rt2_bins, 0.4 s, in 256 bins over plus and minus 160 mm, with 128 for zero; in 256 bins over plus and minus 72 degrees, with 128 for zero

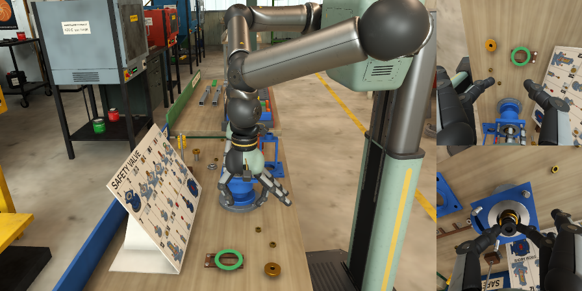R 455 74 939, 0 -1 -100, 41 91 -1, 24, tips 0 -23 145, 23 78 144, 0 19 146, -23 78 145. L 482 363 973, 0 0 -100, 99 -17 0, 51, tips 0 35 145, 23 -103 129, 0 -34 147, -23 -100 131. Base. Camera 586 1058 1434, -6 -91 -40, -100 8 -4

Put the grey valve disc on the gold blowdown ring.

0 128 128 122 128 128 128 237 128 128 128 128 128 128 128 128 128 128 128 128 128 128 128 128 128 128 150 128 128 128 128 128 128 128 128 128 128 128 128 128 128 128
